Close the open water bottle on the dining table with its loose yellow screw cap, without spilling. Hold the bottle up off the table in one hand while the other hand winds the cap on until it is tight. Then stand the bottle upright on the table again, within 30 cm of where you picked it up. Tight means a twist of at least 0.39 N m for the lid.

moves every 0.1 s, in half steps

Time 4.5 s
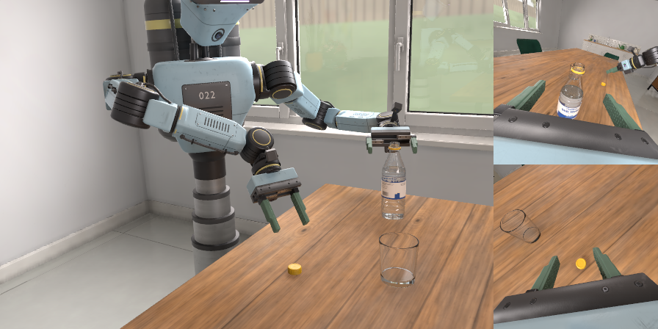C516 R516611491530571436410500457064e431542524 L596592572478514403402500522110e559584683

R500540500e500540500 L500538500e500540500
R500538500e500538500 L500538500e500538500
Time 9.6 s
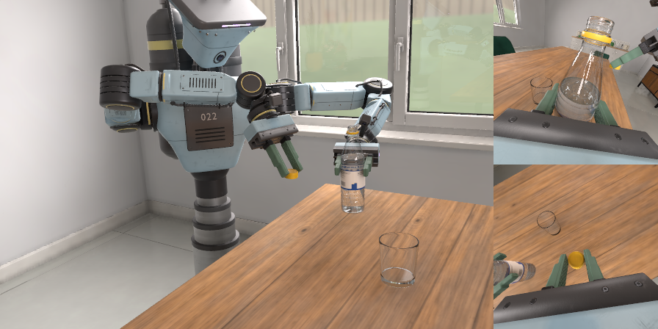C516 R518581497537579451421499438031e423531526 L554589520467514407406500533056e601561636

R503424524507486505500 L406510479499518499500
R500432540508488506500 L406516487499520499500
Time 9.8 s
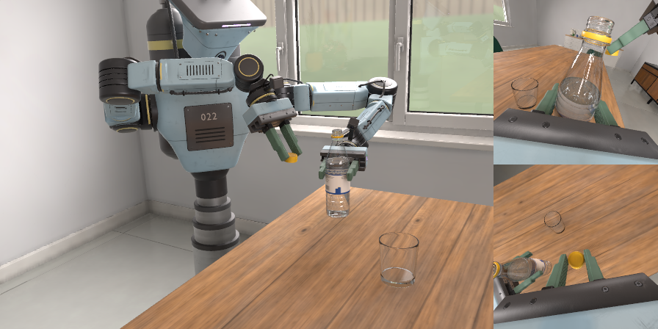C516 R519572499538581455425499434031e423527528 L544590517461514409408499539056e602560627

R499446557508488506500 L403520493501522499500
R500468569508492506500 L401520497501522499500e494496417
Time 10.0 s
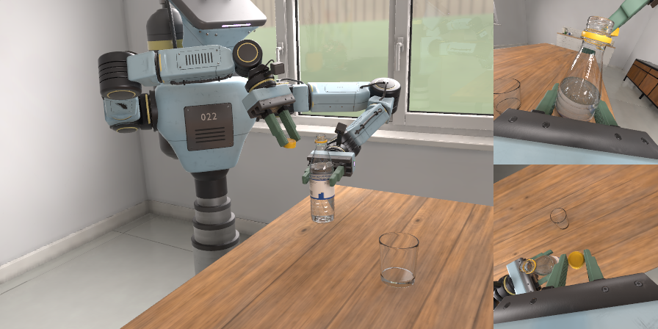C516 R519564506538584461429500430031e423524529 L531592515453514413412500548056e602561618

R498488571507496507500 L407518497500520500500e489494419
R498502558505498506500 L421514498500518500500
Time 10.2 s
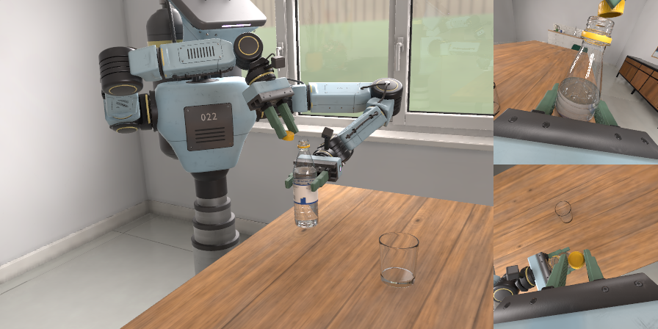C516 R518563514537585463430500429031e424522530 L520595515446514417416500554056e601560609

R499504541 L441512499500514500500
R500506521 L467506499
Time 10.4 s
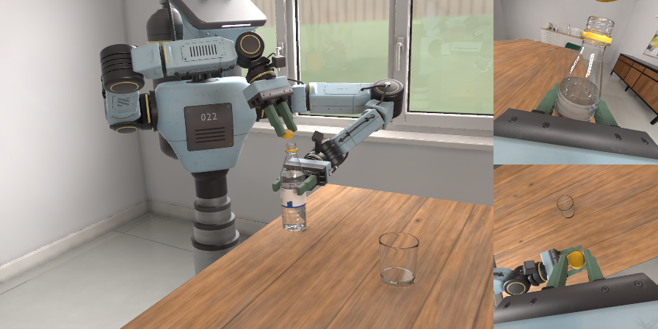C516 R518563518536586464430500428031e424521531 L513596515442514420419500559056e599560603

R500502506 L492500499500502500500
hold
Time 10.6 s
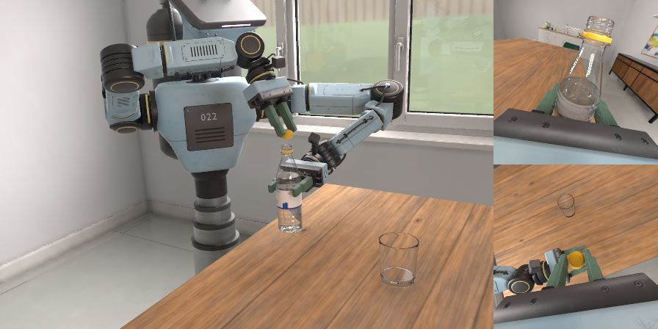C516 R518563519536586465430500428031e424521531 L512596515441514420420500560056e599560602

hold
hold
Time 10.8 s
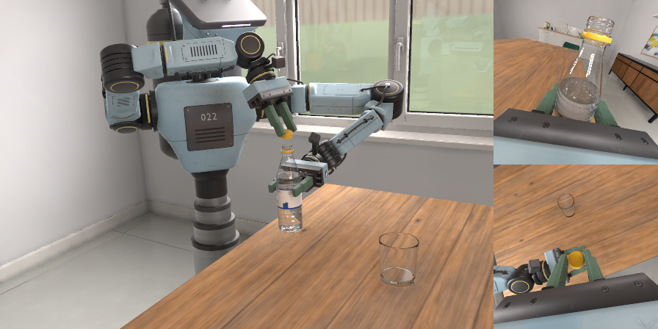C516 R518563519536586465430500428031e424521531 L512596515441514420420500560056e599560602

R501504499501500501500
R504508499
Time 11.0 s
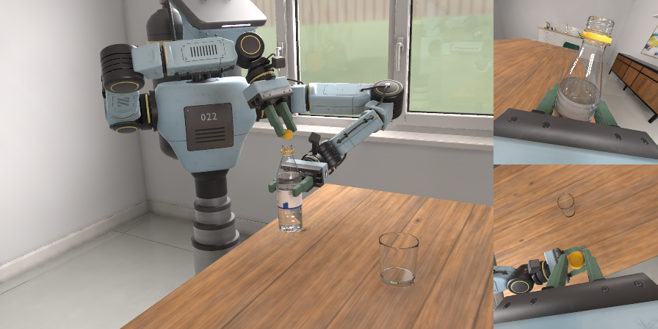C516 R518564519536587465430500428031e424521531 L512596515441514420420500560056e599560603

R504512499501500501500
R504510499
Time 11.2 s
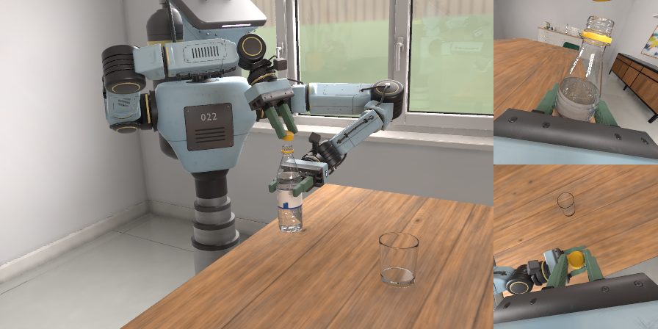C516 R519565519535587465430500428031e425522531 L512596515441514420420500560056e599560603

R504510499
R504510499501500501500
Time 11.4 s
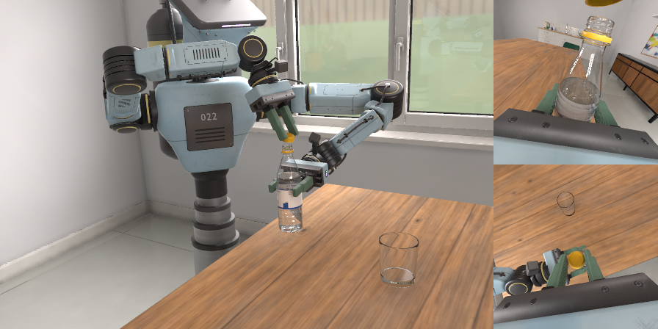C516 R519566519535587465430500428031e426523531 L512596515441514420420500560056e599560603

R503510500
R500510500
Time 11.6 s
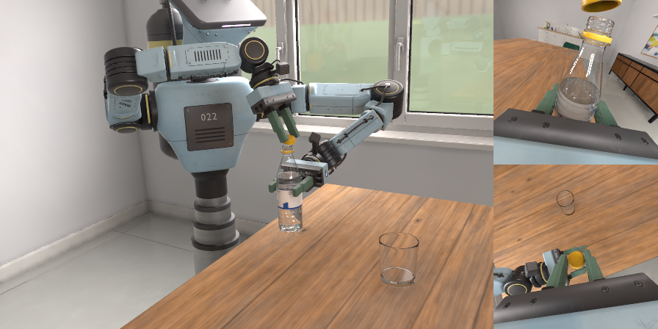C516 R520567518535588466430500429031e426523531 L512596515441514420420500560056e599560603

R500510500
R500510500
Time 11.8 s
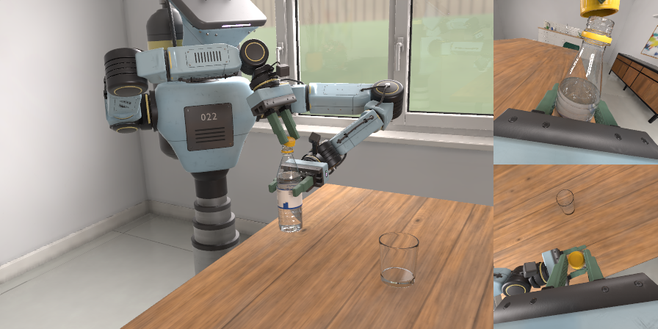C516 R520568518535587466430500429031e426524530 L512596515441514420420500560056e599560603

R497506503
R494504505
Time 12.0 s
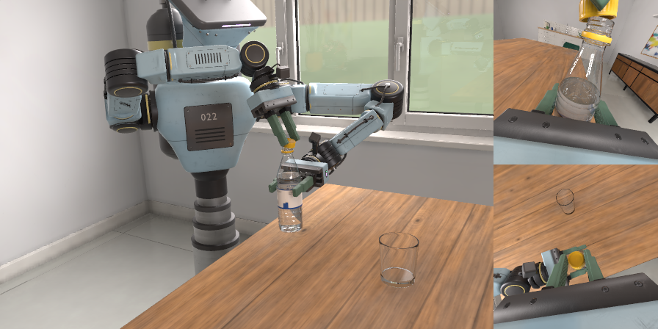C516 R520569519535587466430500428031e426524530 L512596515441514420420500560056e599560603

R493500507
R494500505499500499500
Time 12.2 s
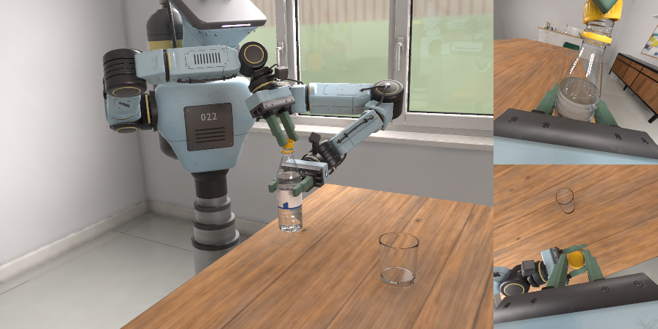C516 R519569519535587466430500429031e425524530 L512596515441514420420500560056e599560603

R497500503491500490500
R496502501483500481500
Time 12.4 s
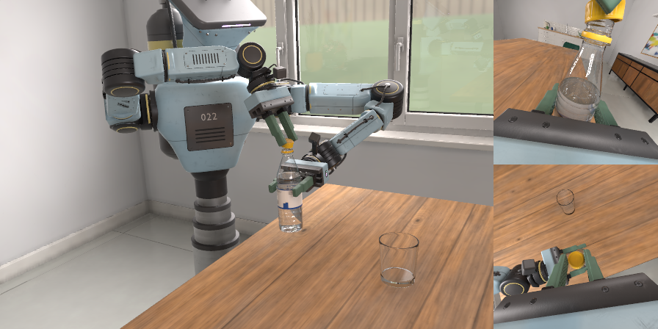C516 R519569520538585464430500428031e424523530 L512596515441514420420500560056e599560602

R497502500479500479500 L499498501
R500502500481500482500
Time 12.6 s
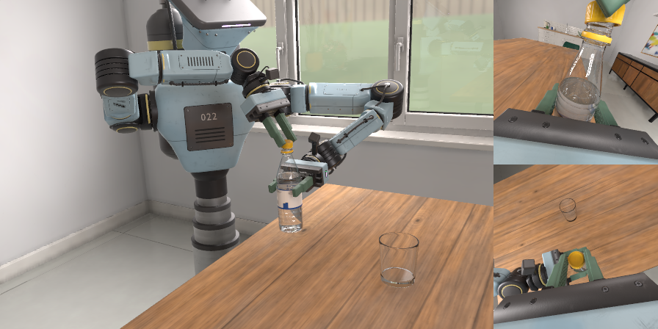C516 R518570520545579457430500428031e420523529 L512596515441514420420500560056e599560602

R503504500487500488500
R503504500492500491500
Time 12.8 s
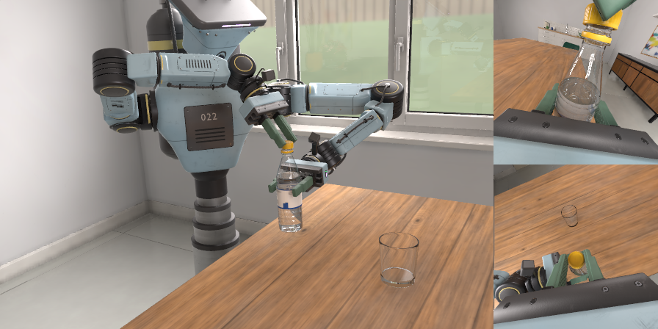C516 R519570520548574453430500428031e419523529 L512596515441514420420500560056e599560602

R501504499496500496500
R502506496
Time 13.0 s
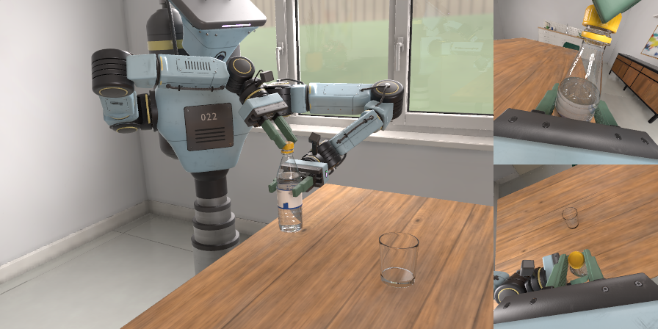C516 R519570520550572452430500428031e419523529 L512596515441514420420500559056e599560602

hold
hold
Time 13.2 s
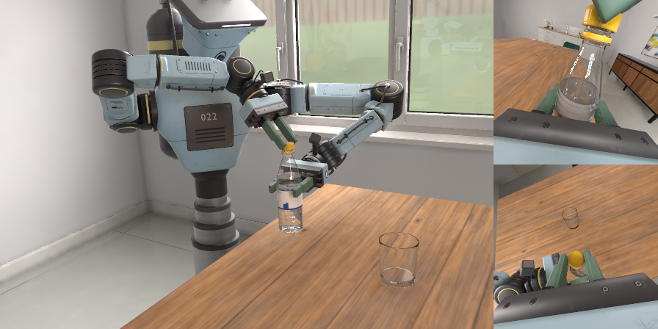C516 R519571519550572452430501428031e419524528 L512597515441514420420499559056e599560602

L499496501
hold
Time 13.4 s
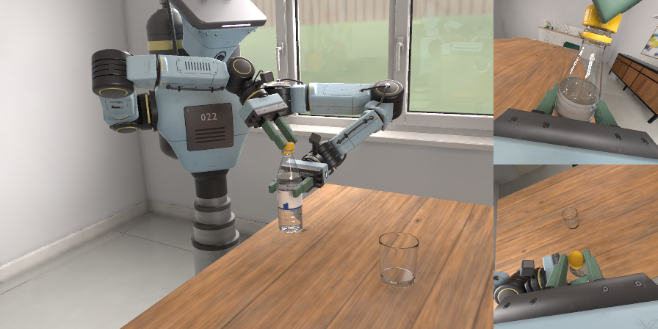C516 R519571519550572452430501428031e419524528 L512597515441514420420499559056e599560602

R501504499500500500524
hold
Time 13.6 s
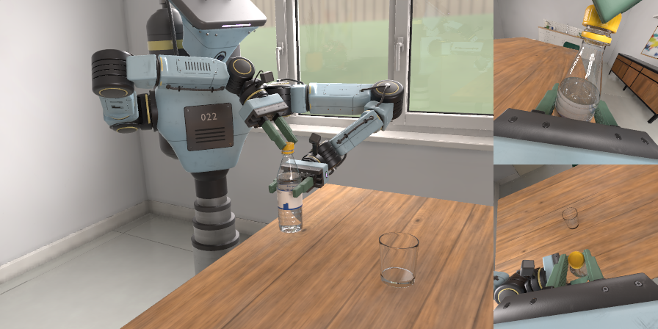C516 R519571519550572452430501428035e419524528 L512597515441514420420499560056e599560602

hold
hold
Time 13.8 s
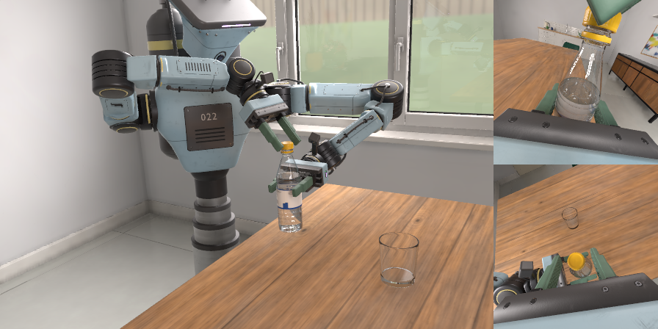C516 R519571519550572452430501428055e419524528 L512596515441514420420500560056e599560602

R499500501501500501500
R497498503511498512500
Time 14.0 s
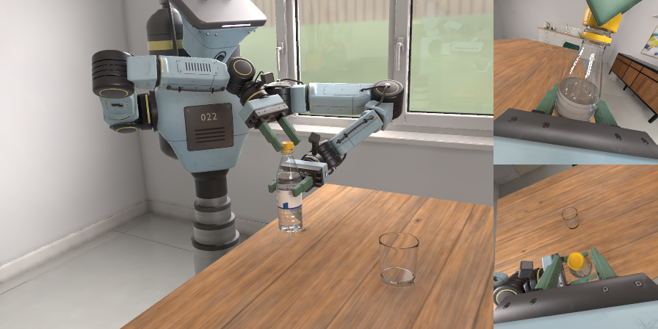C516 R519571519550573452430501428055e419524528 L512596515441514420420500560056e599560602

R496494504521498527506
R493490507534496542500
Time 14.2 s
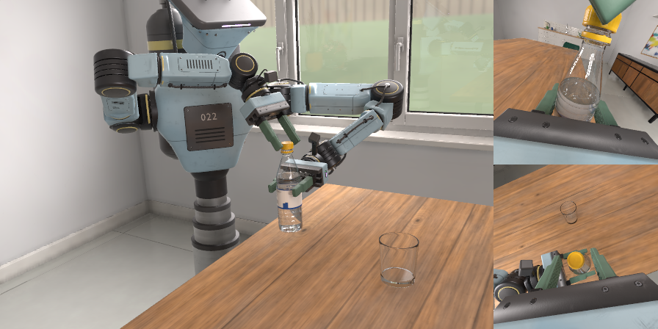C516 R518571519543580458431500428059e421523529 L512596515441514420420500560056e599560602

R489488512545494551506
R488486513549492553500
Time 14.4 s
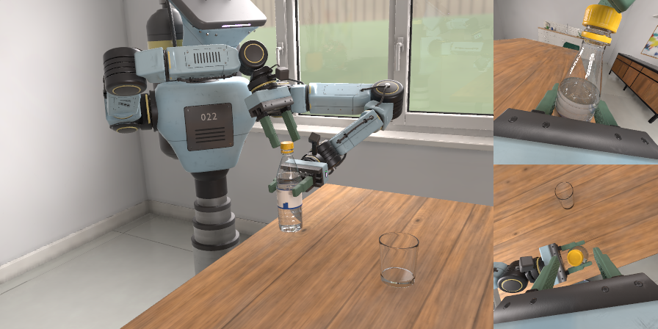C516 R517569520528592473432499426065e427523531 L512596515441514420420500560056e599560602

R489484512546492552500
R500478503533490537500
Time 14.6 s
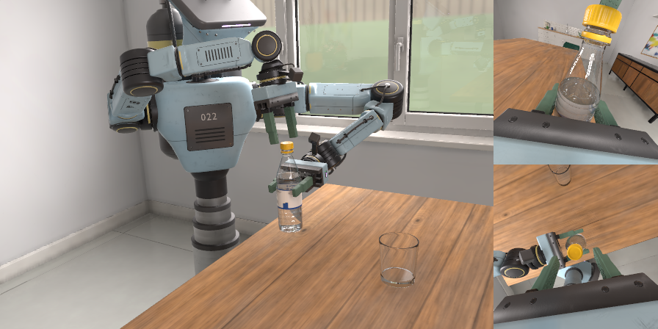C516 R516568522509599491435499424065e437525534 L512596515441514420420500560056e599560602

R509474492519488521500
R508480491507492507500
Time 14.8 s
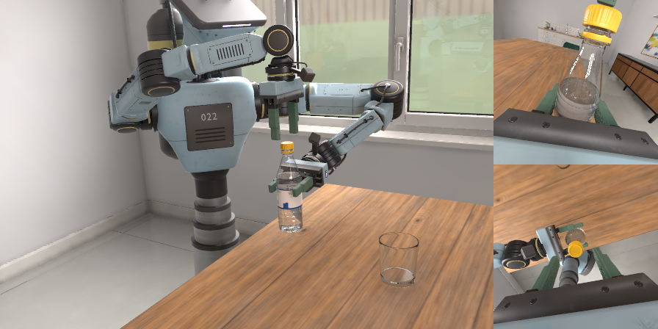C516 R517565521501600499439500421065e445526539 L512596515441514420420500560056e599560602

hold
hold
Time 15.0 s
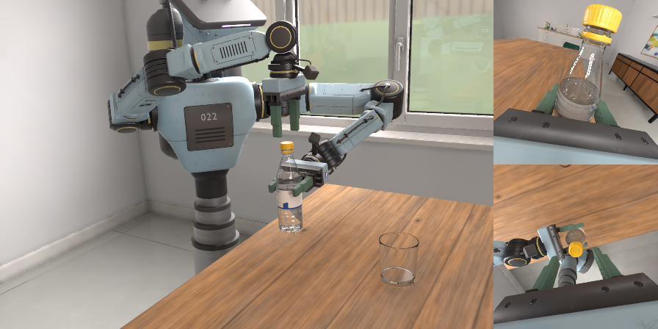C516 R517564521500600500440500420065e447526540 L512596515441514420420500560056e599560602

hold
hold
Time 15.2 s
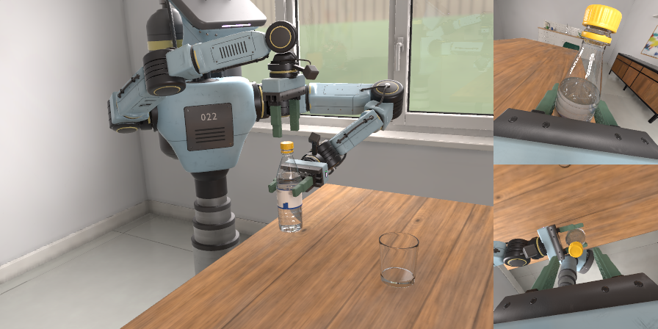C516 R517564521500600500440500420065e447526540 L512596515441514420420500560056e599560602

R499516499500500500492
R500534497
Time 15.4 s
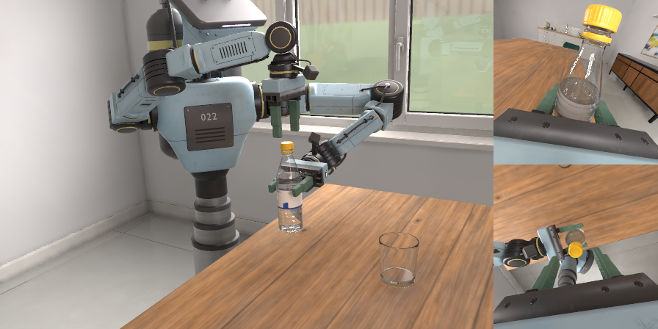C516 R517565521500600500440500420059e446526539 L512596515441514420420500560056e599560602

R500540497500500500492
R500532500
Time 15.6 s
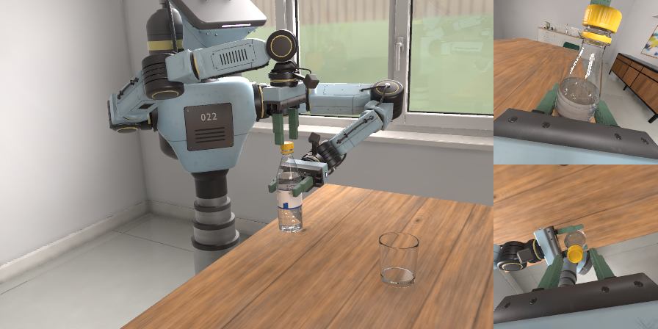C516 R517569520500600500440500420051e446528538 L512596515441514420420500560056e599560602

R499518501500500500492
hold
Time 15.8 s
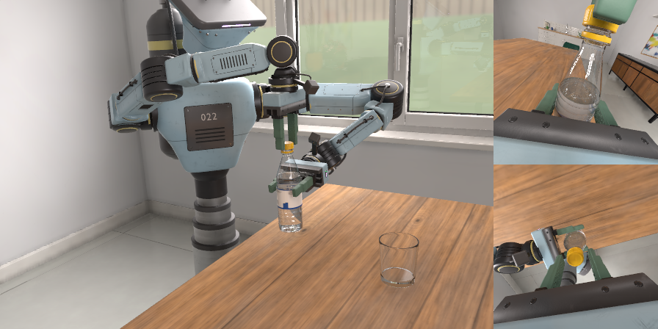C516 R517572521500600500440500420043e445529537 L512596515441514420420500560056e599560602

hold
R500498500500500500492
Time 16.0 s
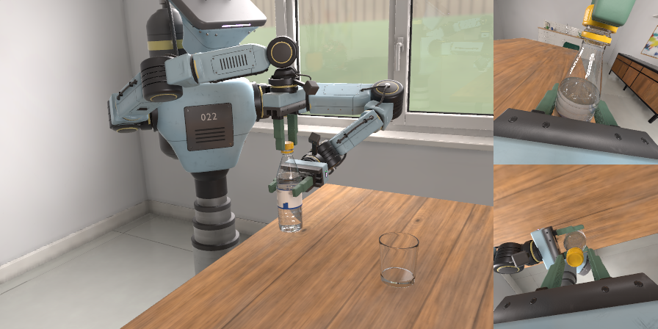C516 R517572520500600500440500420043e445529537 L512596515441514420420500560056e599560602

hold
R501500501500500500492
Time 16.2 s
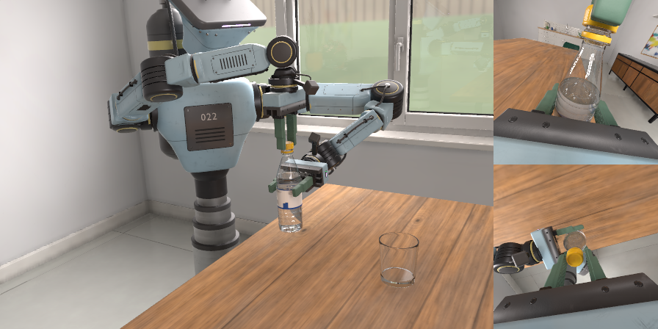C516 R517572520500600500440500420035e445529537 L512596515441514420420500560056e599560602

hold
R500500500500500500492
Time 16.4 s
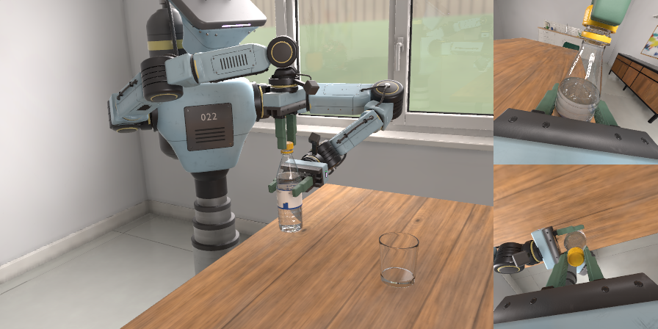C516 R517572521500600500440500420031e445529537 L512596515441513420420500560056e599560602

hold
hold
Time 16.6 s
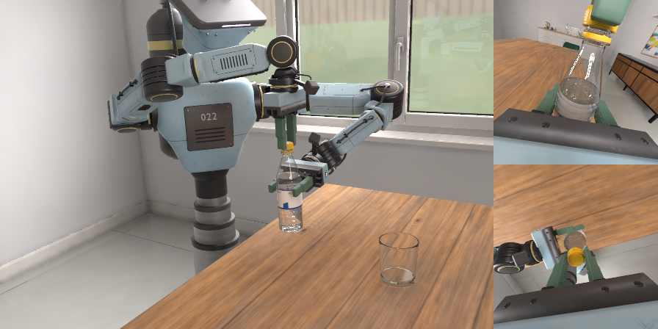C516 R517572521500600500440500420031e445529537 L512596515441514420420500560056e599560602

hold
R500500500500528500490
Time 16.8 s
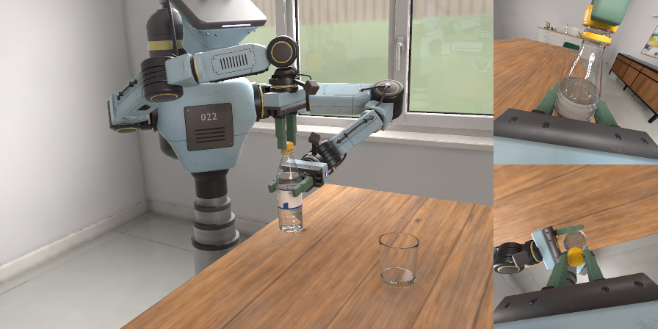C516 R517572521500600500440500420031e445529537 L512596515441514420420500560056e599560602

R500500500500558500500
R500500500500582500500
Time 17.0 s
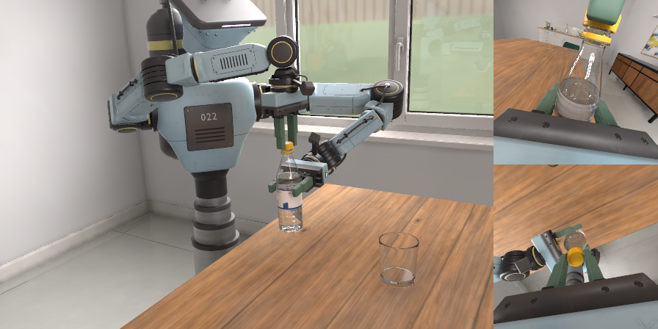C516 R517572520500600500425500434031e445529537 L512596515441514420420500560056e599560602

R500500500500600500500
R500500500499608499500
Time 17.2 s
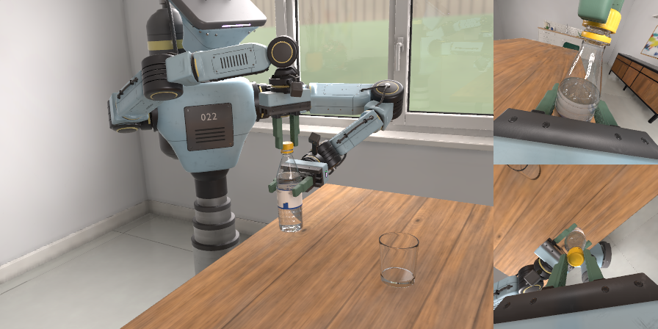C516 R517572520500600500406500465031e446528538 L512596515441513420420500560056e599560602

R500502500499610499500e495482507
R500502500499612499500
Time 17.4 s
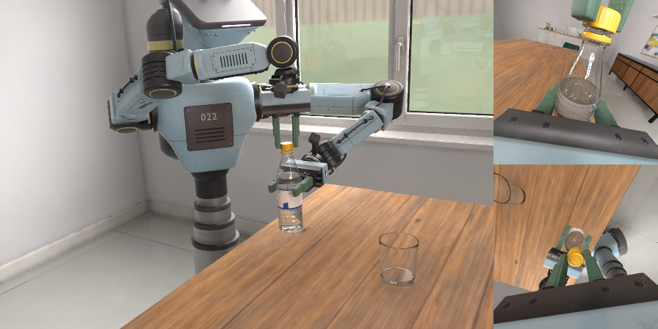C516 R517572521500600500400500505031e445526538 L512596515441513420420500560056e599561602

R500500500499610499500
R501500499499610499500
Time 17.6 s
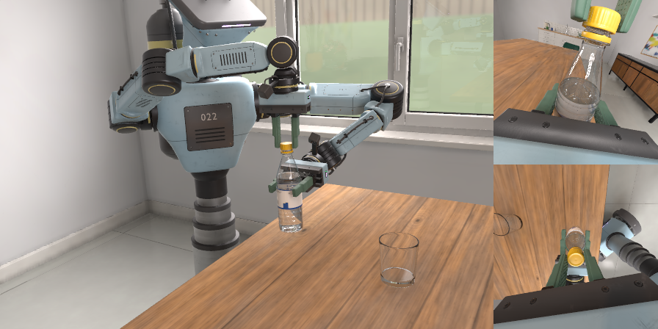C516 R517572521499600500411499545031e445525539 L512596515441513420420500560056e599561602

R501500499499610499500
R501502499499612499500
